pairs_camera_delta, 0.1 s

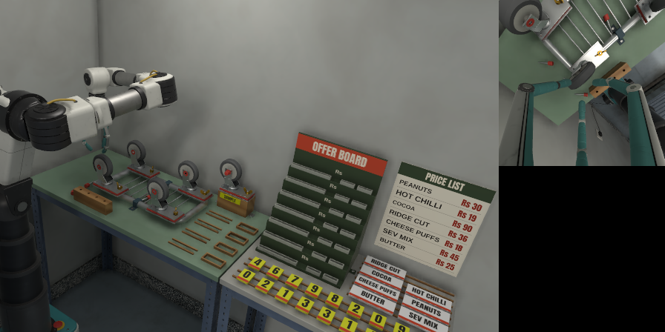R -614 -74 1690, -12 89 44, -20 42 -89, 51, tips 0 -31 199, 27 16 199, -28 16 199. Base. Camera 981, 13 -88 -45

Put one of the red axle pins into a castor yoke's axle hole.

position x=-10 y=-21 z=-7 rotation rx=+0.5 ry=-29.9 rz=-14.6 grip=-5 thumb thumb_x=+0 thumb_y=+3 thumb_z=+0 index index_x=-3 index_y=-2 index_z=+0 middle middle_x=+3 middle_y=-2 middle_z=+0 | base forward=+0 left=+0 turn_left=+0.0
